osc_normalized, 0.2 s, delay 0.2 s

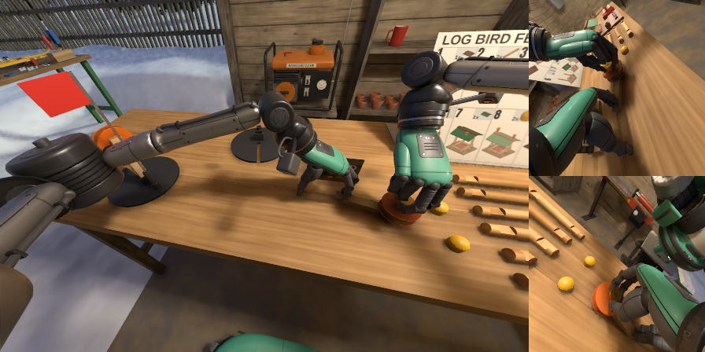R 471 -200 54, -1 -1 -100, -100 -10 1, 15, tips 15 33 123, 26 63 125, 4 61 124, -10 40 62, -21 39 56. L 487 -48 27, 1 -2 -100, -13 99 -2, 87, tips 15 4 125, 24 -97 125, 6 -98 125, -10 -40 66, -21 -40 59. Base. Head 11 30. Camera 215 19 355, 67 17 -72, 19 -98 -6

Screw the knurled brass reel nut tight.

[0.000, 0.000, 0.000, -0.003, -0.003, -0.656, 0.97, -0.008, -0.097, 0.058, 0.000, 0.050, 0.019, 0.005, 0.051, 0.027, 0.000, 0.006, -0.009, 0.000, 0.003, -0.007, 0.000, 0.000, 0.000, 0.000, 0.000, 0.000, -0.80, 0.000, 0.000, 0.000, 0.000, 0.000, 0.000, 0.000, 0.000, 0.000, 0.000, 0.000, 0.000, 0.000, 0.000, 0.000, 0.000, 0.000, 0.000, 0.000, 0.000]
